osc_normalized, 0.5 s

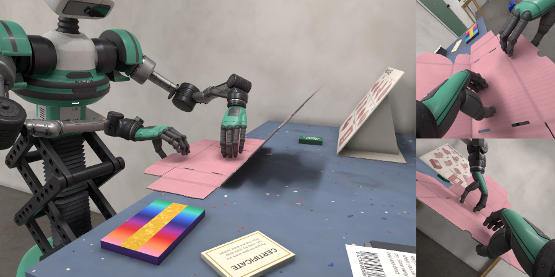R 472 84 788, 58 22 -78, 73 28 62, 50, tips 15 14 124, 21 79 126, 4 79 125, -12 80 122, -27 82 109. L 578 201 797, 1 1 -100, -40 92 0, 50, tips 15 -14 125, 21 -78 125, 3 -80 125, -12 -80 122, -28 -82 109. Base. Camera 1110 -617 1089, -58 77 -25, 80 60 1

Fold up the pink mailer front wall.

[0.003, 0.000, 0.057, 0.000, 0.000, 0.000, -0.04, 0.000, 0.000, 0.000, 0.000, 0.000, 0.000, 0.000, 0.000, 0.000, 0.000, 0.000, 0.000, 0.000, 0.000, 0.000, 0.001, -0.003, -0.005, 0.000, 0.000, 0.000, -0.06, 0.000, 0.000, 0.000, 0.002, -0.013, -0.001, 0.006, 0.007, -0.005, 0.000, 0.000, 0.000, 0.000, 0.000, 0.000, 0.000, 0.000, 0.000]
